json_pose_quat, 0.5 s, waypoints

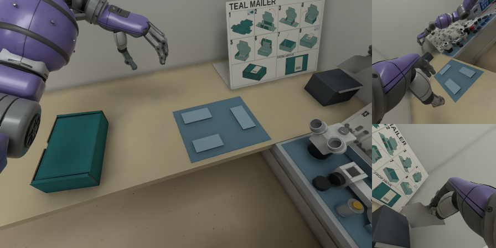R 640 -576 967, 58 -39 -71, 79 5 62, 0, tips 15 41 123, 21 51 125, 4 51 124, -13 47 121. L 603 75 979, -1 -25 -97, 6 97 -25, 65, tips 15 -7 124, 21 -87 125, 4 -87 125, -13 -87 122. Base. Head -3 52. Camera 179 -4 1246, 62 -3 -78, -5 -100 0
{"right": {"position": [0.640, -0.576, 0.967], "rotation": [0.367, 0.684, 0.624, 0.091], "gripper": 0.000, "thumb": [0.015, 0.041, 0.123], "index": [0.021, 0.051, 0.125], "middle": [0.004, 0.051, 0.124], "ring": [-0.013, 0.047, 0.121]}, "left": {"position": [0.603, 0.075, 0.979], "rotation": [0.003, -0.031, -0.991, 0.128], "gripper": 0.065, "thumb": [0.015, -0.007, 0.124], "index": [0.021, -0.087, 0.125], "middle": [0.004, -0.087, 0.125], "ring": [-0.013, -0.087, 0.122]}, "base": [0.000, 0.000, 0.000], "head": [-0.051, 0.899]}

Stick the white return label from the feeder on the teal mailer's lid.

{"right": {"thumb": [0.016, 0.045, 0.122], "index": [0.021, 0.048, 0.124], "middle": [0.004, 0.049, 0.123]}, "left": {"index": [0.021, -0.086, 0.125]}, "base": [-0.006, 0.018, 0.008]}
